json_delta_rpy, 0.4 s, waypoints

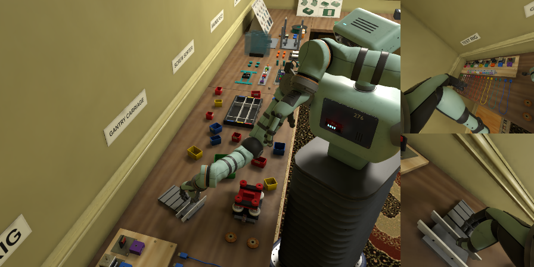R 539 -339 45, 0 0 -100, 16 -99 0, 15, tips 13 25 105, 20 54 105, 6 54 105. L 468 -9 514, 0 0 -100, -100 0 0, 81, tips 13 10 103, 18 -89 104, 3 -90 105. Base. Camera 1019 351 985, -51 -63 -59, -76 65 -4

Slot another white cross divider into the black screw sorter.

{"right": {"position": {"x": -1.3, "y": 0.8, "z": -17.7}, "rotation": {"roll": 0.0, "pitch": -0.2, "yaw": -0.3}, "grip": 0.02, "thumb": {"thumb_x": -0.7, "thumb_y": 8.8, "thumb_z": 0.1}, "index": {"index_x": 0.0, "index_y": -5.2, "index_z": 1.1}, "middle": {"middle_x": 0.0, "middle_y": -7.4, "middle_z": 0.1}}, "left": {"position": {"x": 0.1, "y": 0.4, "z": 0.0}, "rotation": {"roll": -0.2, "pitch": -0.1, "yaw": 0.0}}, "base": {"forward": 0.4, "left": 0.2, "turn_left": 0.0}}
